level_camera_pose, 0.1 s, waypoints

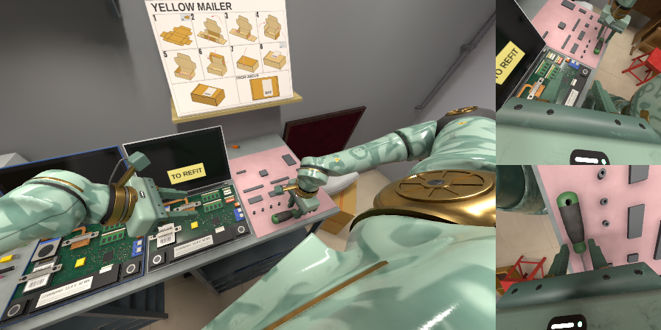R 169 547 298, -6 100 -2, -35 0 94, 37. L -147 348 204, 56 72 41, 58 1 -81, 55. Base. Head -36 46. Camera 588, 0 72 69, 100 0 0
R542637324494600498465500594037 L463587301556572541558501419055 B500500500 E500500

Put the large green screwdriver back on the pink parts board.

R542622328494600498465500594037 E501500
